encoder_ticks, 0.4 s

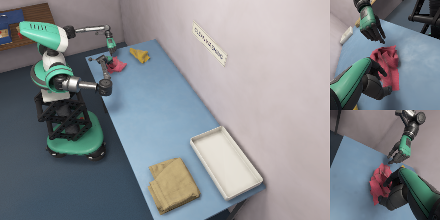R joints 90 31 -91 115 56 -49 31, 437 97 873, 10 10 -99, 47 87 14, 15, tips 15 25 124, 15 68 125, 6 43 74, -10 40 66, -21 39 60. L joints 72 57 -60 82 111 -85 -77, 517 263 865, 0 0 -100, 12 99 0, 16, tips 15 -25 124, 16 -69 126, 6 -44 74, -10 -40 67, -21 -39 59. Torso joints 202. Base. Camera 161 -1613 2320, 28 57 -77, 91 -42 2
3068,2398,1016,3358,2681,1492,2406,15,15,25,124,15,68,125,6,43,74,-10,40,66,-21,39,60,2872,2696,1365,2978,3306,1080,1171,16,15,-25,124,16,-69,126,6,-44,74,-10,-40,67,-21,-39,59,202,0,0,2048

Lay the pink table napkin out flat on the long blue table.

2998,2398,1034,3437,2442,1432,2618,16,15,25,125,15,68,125,6,43,74,-10,40,66,-21,39,60,2877,2671,1362,2952,3309,1035,1112,17,15,-25,124,15,-69,126,6,-44,74,-10,-40,67,-21,-39,58,202,0,0,2048
